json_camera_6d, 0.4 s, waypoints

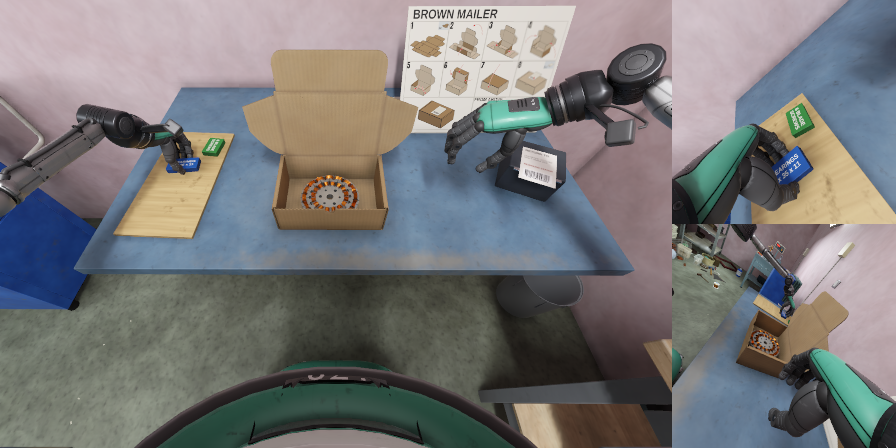R 250 -119 503, -20 51 84, -94 -34 -1, 42, tips 14 18 124, 21 76 125, 4 75 125, -13 76 121, -27 77 109. L -399 -161 699, -1 56 83, 0 83 -56, 36, tips 16 -21 124, 21 -72 126, 4 -72 125, -13 -70 122, -28 -70 109. Base. Head 0 52. Camera 1335, 0 -56 -83
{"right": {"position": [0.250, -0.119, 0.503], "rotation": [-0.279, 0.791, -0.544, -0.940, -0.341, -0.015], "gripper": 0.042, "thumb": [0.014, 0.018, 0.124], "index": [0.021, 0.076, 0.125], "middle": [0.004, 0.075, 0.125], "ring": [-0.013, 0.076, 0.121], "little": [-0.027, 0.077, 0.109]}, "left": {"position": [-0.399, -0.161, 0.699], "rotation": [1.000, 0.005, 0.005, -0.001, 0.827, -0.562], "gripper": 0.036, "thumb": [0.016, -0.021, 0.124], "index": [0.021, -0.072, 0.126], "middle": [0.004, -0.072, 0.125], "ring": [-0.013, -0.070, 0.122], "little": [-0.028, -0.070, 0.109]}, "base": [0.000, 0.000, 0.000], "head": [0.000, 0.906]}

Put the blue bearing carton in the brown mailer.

{"right": {"position": [0.249, -0.119, 0.504], "rotation": [-0.277, 0.791, -0.546, -0.941, -0.338, -0.012], "gripper": 0.043, "thumb": [0.015, 0.018, 0.124], "index": [0.021, 0.076, 0.125], "middle": [0.004, 0.075, 0.125], "ring": [-0.013, 0.076, 0.121], "little": [-0.027, 0.077, 0.109]}, "left": {"position": [-0.399, -0.186, 0.664], "rotation": [1.000, 0.009, 0.007, -0.004, 0.828, -0.561], "gripper": 0.021, "thumb": [0.016, -0.036, 0.121], "index": [0.021, -0.062, 0.124], "middle": [0.004, -0.071, 0.124], "ring": [-0.012, -0.066, 0.121], "little": [-0.028, -0.070, 0.109]}, "base": [0.000, 0.000, 0.000], "head": [0.000, 0.905]}
